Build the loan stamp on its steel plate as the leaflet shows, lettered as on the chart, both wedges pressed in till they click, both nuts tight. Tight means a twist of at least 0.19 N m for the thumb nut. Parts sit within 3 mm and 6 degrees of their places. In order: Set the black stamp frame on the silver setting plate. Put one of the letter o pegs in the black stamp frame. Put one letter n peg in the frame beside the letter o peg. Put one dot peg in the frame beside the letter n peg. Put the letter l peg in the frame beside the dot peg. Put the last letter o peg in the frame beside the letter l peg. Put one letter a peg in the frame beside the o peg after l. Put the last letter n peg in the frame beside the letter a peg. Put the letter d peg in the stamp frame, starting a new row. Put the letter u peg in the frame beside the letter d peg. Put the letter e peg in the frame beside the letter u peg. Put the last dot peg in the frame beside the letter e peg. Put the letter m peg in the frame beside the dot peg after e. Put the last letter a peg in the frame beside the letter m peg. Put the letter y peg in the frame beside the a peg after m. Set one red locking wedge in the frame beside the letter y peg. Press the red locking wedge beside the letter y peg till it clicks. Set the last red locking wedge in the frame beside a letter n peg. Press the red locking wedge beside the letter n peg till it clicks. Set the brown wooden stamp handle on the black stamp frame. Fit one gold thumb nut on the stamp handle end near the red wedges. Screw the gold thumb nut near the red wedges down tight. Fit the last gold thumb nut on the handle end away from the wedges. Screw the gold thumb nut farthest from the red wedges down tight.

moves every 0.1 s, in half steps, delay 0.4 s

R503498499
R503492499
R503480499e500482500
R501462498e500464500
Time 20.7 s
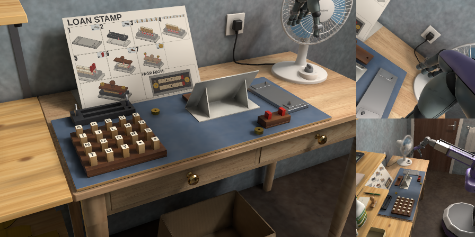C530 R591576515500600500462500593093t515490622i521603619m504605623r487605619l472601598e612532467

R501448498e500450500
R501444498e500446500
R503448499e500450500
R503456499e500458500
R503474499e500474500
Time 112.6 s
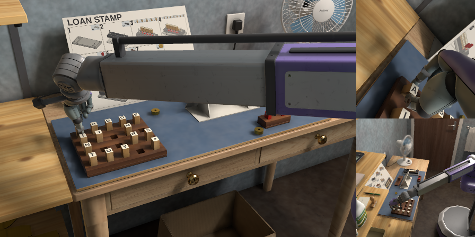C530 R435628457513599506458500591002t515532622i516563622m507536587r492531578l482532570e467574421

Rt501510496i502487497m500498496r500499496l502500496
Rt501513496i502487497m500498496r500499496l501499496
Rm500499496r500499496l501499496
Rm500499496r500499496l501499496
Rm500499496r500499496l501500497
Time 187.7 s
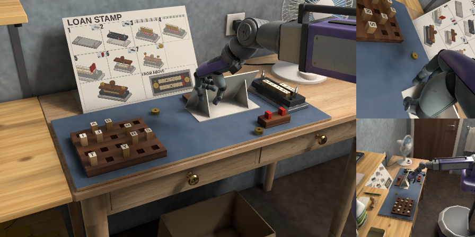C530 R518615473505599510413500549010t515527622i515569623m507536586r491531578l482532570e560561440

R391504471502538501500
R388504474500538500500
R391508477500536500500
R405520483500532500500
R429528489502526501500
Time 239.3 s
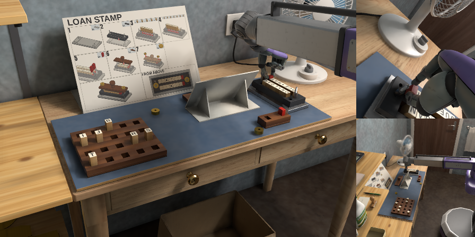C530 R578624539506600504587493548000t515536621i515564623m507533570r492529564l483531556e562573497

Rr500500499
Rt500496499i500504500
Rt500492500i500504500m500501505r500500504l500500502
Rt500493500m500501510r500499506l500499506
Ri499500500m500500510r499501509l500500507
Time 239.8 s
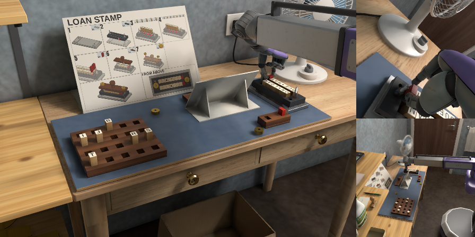C530 R578624539506600504587493548000t515534622i515566623m507533570r492529564l483531556e562572497

Ri500499500m499502508l500501510
R503498499m499503505r500501504
R503496499i500499500m500503505r500501503l500501506
R503494499m500501503r500501502l500501502
R502490501r500501502l500501502
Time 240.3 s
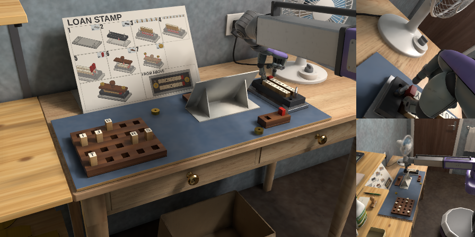C530 R578624539506600504587493548009t515527622i515570623m507533580r492529572l482531563e562572497

R502486501m500500502l500501502
R506482500499500502500
R516480504498500506500
R527484509494500509500
R532496513494500509500
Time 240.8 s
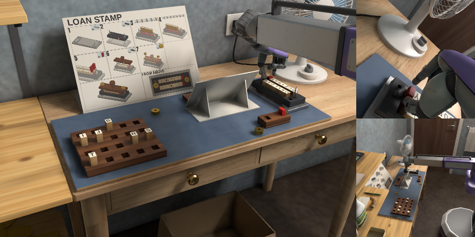C530 R579623539506600504587493548010t515527622i515569623m506536586r492531578l482532569e562571497

R528502511495500507500
R517502505
R506498500499500502500
hold
hold
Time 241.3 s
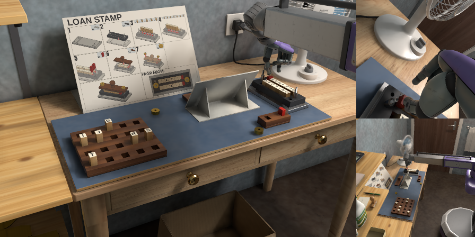C530 R583621541501600500587499549010t515527622i515568623m506536587r492531578l482532570e567568500

R503498499
R503502499
R503506499
R501508498
R501506498
R501506498
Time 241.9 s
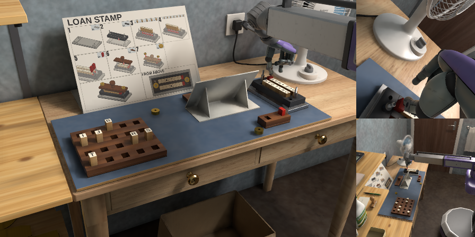C530 R585621542500600500587500549010t515527622i515568623m506536587r492531578l482532570e570568501

R503508499t500499501
R503510499
R503512499t500498502
R501514498t499497502
R503516499
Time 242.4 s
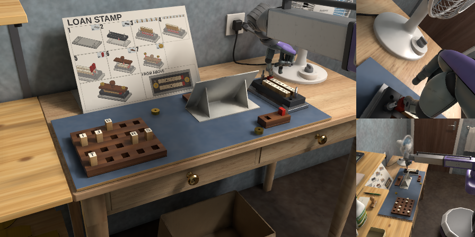C530 R584622542500600500587500549009t515528621i515568623m506536587r492531578l482532570e570569501

R503516499
R502500501500500500500t499496502
hold
Rt499496501
hold
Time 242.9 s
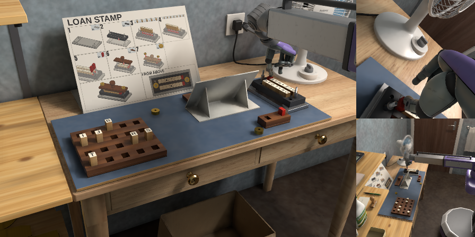C530 R584622542499600500587501549009t515528622i515568623m506536587r492531578l482532570e570569501

Rt500497500
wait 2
R502500496501500498500
R500496494500500496500t501497501
R500484494
R500470496501500498500t500498500
R499464487500492500500t500501499
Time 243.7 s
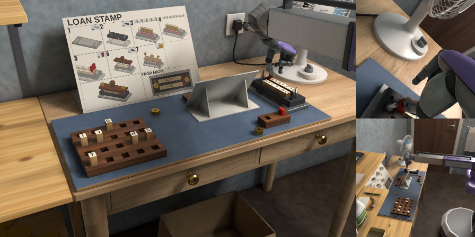C530 R585622542499600500587501549011t515526622i515568623m506536587r492531578l482532570e570569501

R497464471500480500500t500502499
R496476455500468500500
R495488448500462500500t500501500
R496498447500458500500t500501500
R494502446500458500500
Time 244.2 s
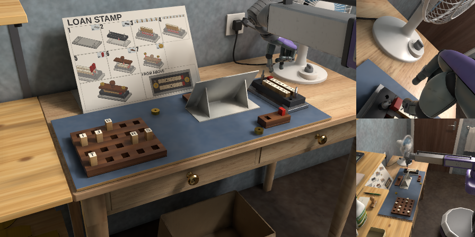C530 R584616539501600500584499554012t515525622i515568623m506536587r492531578l482532570e570564497

R496504447500458500500
R496504447499460502500
R496504447499460502500
R496502447499460502500
R496502447500458500500
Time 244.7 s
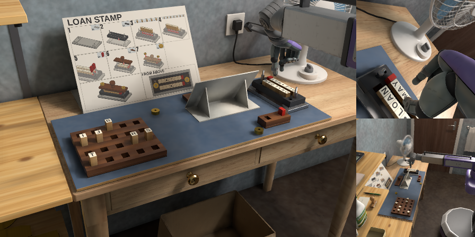C530 R583615528502600500564499577011t515526622i515568623m506536587r492531578l482532570e574563482

R496502447500458500500
R494504446500458500500
R496504447499460502500
R496504447499460502500
R496504447499458502500
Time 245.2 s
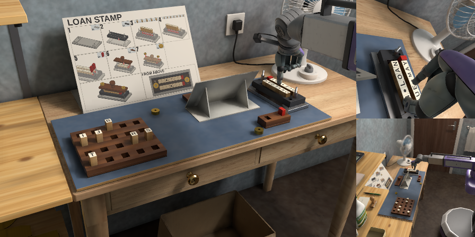C530 R581617515502600500533499595011t515526622i515568623m506536587r492531578l482532570e582563465

R493504448499458502500
R495502448497460501500
R495504448498460499500
R495508448500460500500
R495516453499462502500
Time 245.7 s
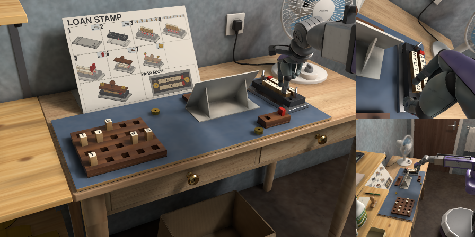C530 R579618500501600501494499600011t515526622i515568623m506536587r492531578l482532570e591564448

R497524460499466502500
R499522476497476501500
hold
hold
hold
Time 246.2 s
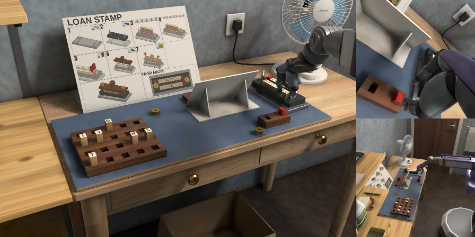C530 R578621489501600501464500593011t515526622i515568623m506536587r492531578l482532570e596566441

hold
hold
R501500498
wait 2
R502512501
R502522501
R502528501
R500526500
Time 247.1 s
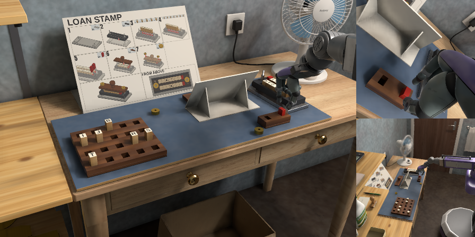C530 R578623487501600500457501590011t515526622i515568623m506536587r492531578l482532570e598568439

R500518500
hold
hold
hold
Rt500503500i501495499
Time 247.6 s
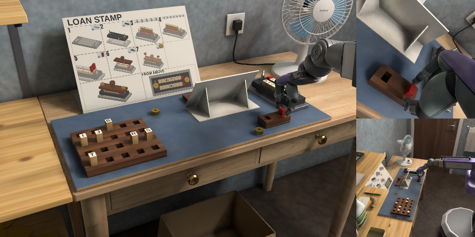C530 R578629487501600500457501590011t515526622i515568623m506536587r492531578l482532570e598572440

Rt500505500i501494499
hold
Rt500504500i500501500
Rt500504500
Rt499504500
Rt499505500i499506501
hold
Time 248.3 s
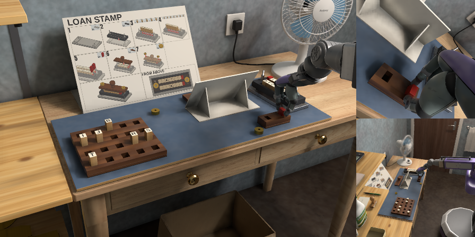C530 R578629487501600500457501590004t515530622i516563622m506536587r492531578l482532570e598573440

Rt500504500
Rt500505500
Rt501500500i500496500
Rt501505498i501490499m500500499r500500498l501500500
Rt502510495i502485497m500498496r500499496l501499496
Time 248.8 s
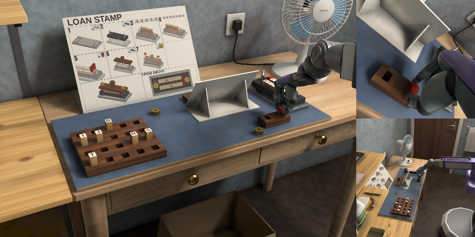C530 R578629487501600500457501590002t515536622i515570623m506536587r492531578l482532570e598573440

Rt502515493i503484497
Ri502486497m500498496r500499496l502499496
Rm500498496r500499496l502500496
Rt501513495i501485497m500498496r500499496l501500496
Ri502485497m500499496r500499496l501499496
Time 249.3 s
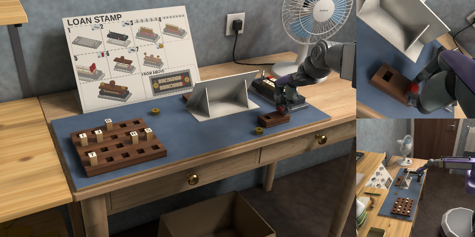C530 R578629487501600500457501590000t515538622i515566623m506536586r492531577l482532569e598573440

Rm500499496r500499496l500499496
R500492500m500499496r500499496
R502464501502502501500i502487497m500499496r500499496l500500498
R501436503502506501500m500499496r500499496l500501498
R500434511504518500500m500499496r500500496
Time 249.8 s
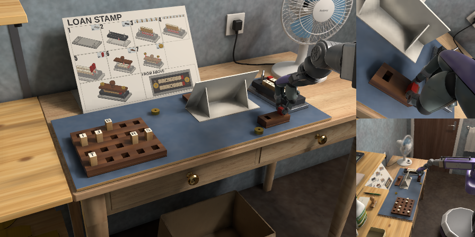C530 R577629487501600500457501590000t515538622i515565623m506533580r492529571l484531561e598573440

R497450523505530498500m500500496
R495468535507538499500
R494480541507542499500
R495486545508542497500m500500498r500501498
R494490547508540497500
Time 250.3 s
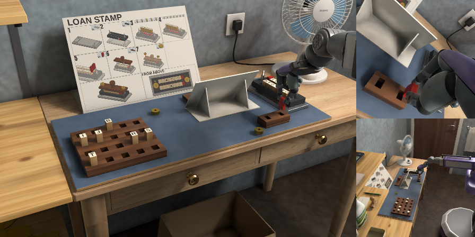C530 R577620488501600501462499593000t515537622i515565623m507532574r492528566l483531557e597565439

R494490547508540497500
R494492547508542497500
R495492545510542497500
R494492547510540497500
R495490545508540497500
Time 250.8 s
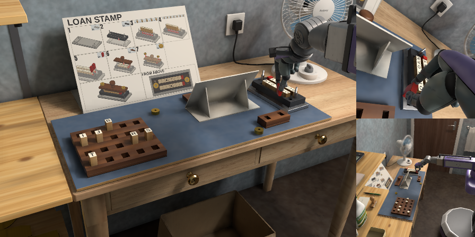C530 R576614499504600506495494600000t515537622i515565623m507532571r492529565l483531557e587562444

R494490547508540497500
R494492547508540497500
R494492547508540497500
R496494548508542497500
R494496547508542497500
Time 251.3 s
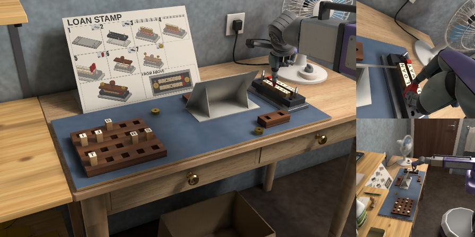C530 R575612511509599510530488595000t515537622i515565623m507532570r492529564l483531557e575563455

R494500547508540497500
R494504547508540497500
R495510545508540497500
R494516541505538498500
R496526531505532498500
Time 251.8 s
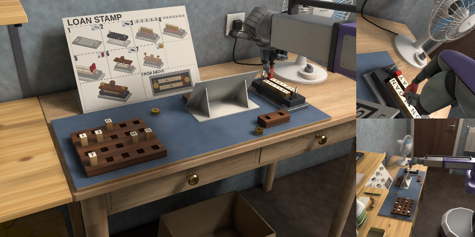C530 R573611523515598512561481577000t515537622i515565623m507532570r492529564l483531557e562564470

R499532519504524500500
R501522507503512499500
R502508501
hold
hold
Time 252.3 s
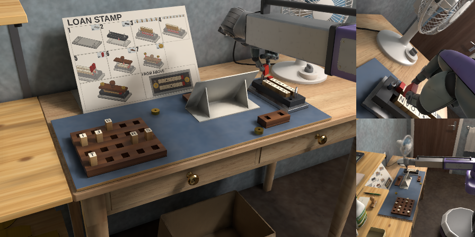C530 R572615534521597512582476552000t515537622i515565623m507532570r492529564l483531557e551569487

hold
R502500501499500502500
R502504501498500506500
R502508501496500509500
R504508500496500509500
R504508500494500509500
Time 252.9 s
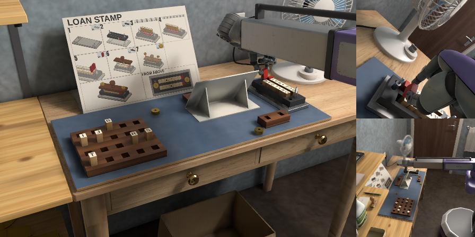C530 R572618535522597512584475547000t515537622i515565623m507532570r492529564l483531557e550573490

R504508500494500509500
R504508500497502507500
R504506500
R501504498499500502500
R499502497
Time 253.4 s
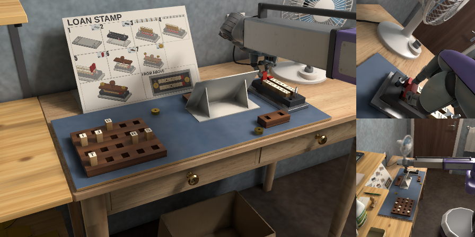C530 R572621535516598508586482548000t515537622i515565623m507532570r492529564l483531557e552572491

R497502497
R495500496
R499502497497500507500
R506504500491500516500
R512504503490500520500t503514494
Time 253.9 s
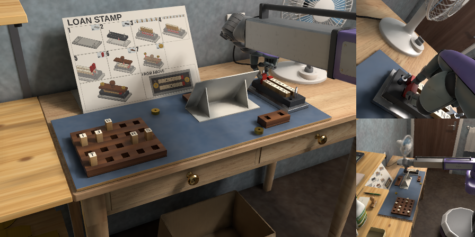C530 R571622535513599507587485548000t515537622i515565623m507532570r492529564l483531557e553573492

R509504504491500516500
R506504500
R503502499498500504500
R503500499499500502500
hold
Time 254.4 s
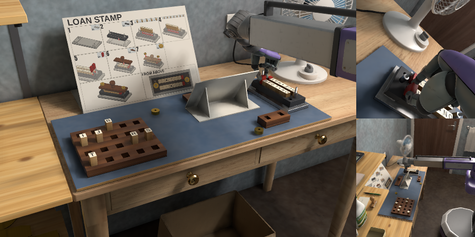C530 R572624535504600502588496548000t516537622i515565623m507532570r492529564l483531557e556571494

hold
R499498497t501513495i501490498
R497498497t500506498i500495499
R497496497t500499500i501500500r500500501
R497496497i500501500r500500501
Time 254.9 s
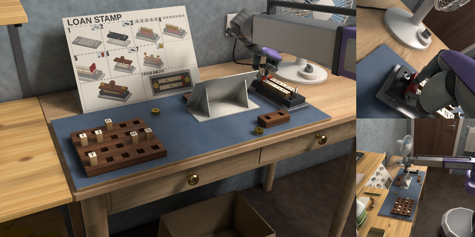C530 R572624535501600500588499548000t516537622i516564622m507532570r492529564l483531557e558571495

R497494497r500500499
R499492497t500499500r500500499
R501488498t500498500i499500500
R503482499t500493500i500503500m500500503r500500502l500500502
R510480502t500492500i500504500r499501505l499501505
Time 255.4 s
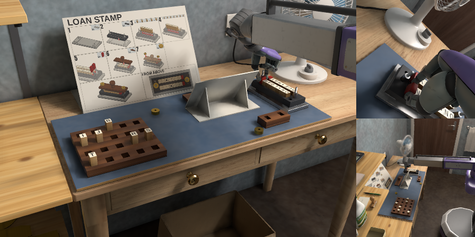C530 R571624535501600500588499548000t516535622i516567623m507532570r492529565l483531557e558571495

R517484505m500502510r499501506l499500506
R526490511499500502500t499497500i500501500m500501507l500500509
R529494514i500498500m500500508r500501503l500500505
R529500514i500497500m500501506r500501503l500501504
R524504510m500501503r500501503
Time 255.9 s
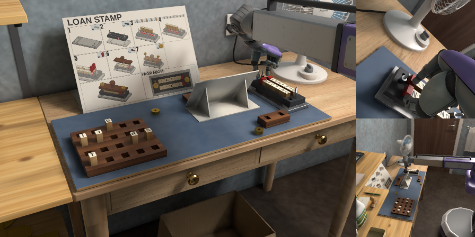C530 R572621535501600500588499548008t516529622i515571623m507532573r492529569l482532560e558568495

R515504506m500501502r500501503l500501502
Rm500501502r500501503l500501502
hold
Rm500501502l500500503
Rm499502502
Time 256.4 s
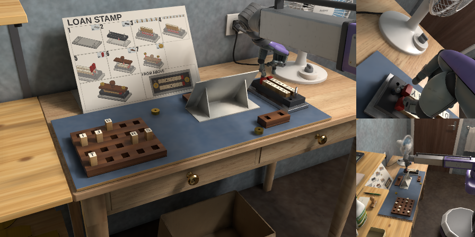C530 R578621538500600500588500548009t515527622i515569623m507534583r492531575l482532567e564568498

R503500499
R503504499
R503506499
R501506498l501500500
R501508498t500499500
R501510498
R503512499
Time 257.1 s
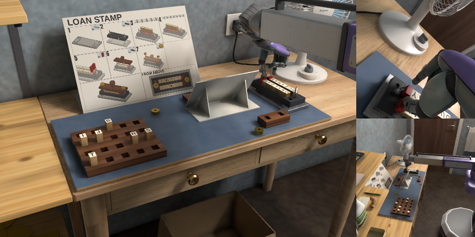C530 R578622538500600500588500548010t515527622i515569623m506536587r492532578l481532571e564569498

R503514499500500500500t500498501
R503514499t500497502
R503516499
R503516499
R502500501500500500500t500496502
R502500501t499496502
